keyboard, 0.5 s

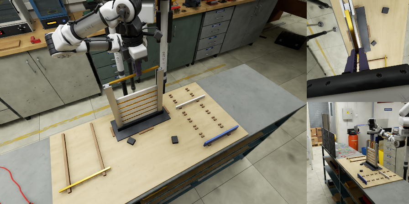R -65 362 470, 3 100 2, 45 0 -89, 7. Base. Camera 695, -1 75 66, 100 2 0

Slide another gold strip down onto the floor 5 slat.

> a2 f22 s1 k1 j2 x7
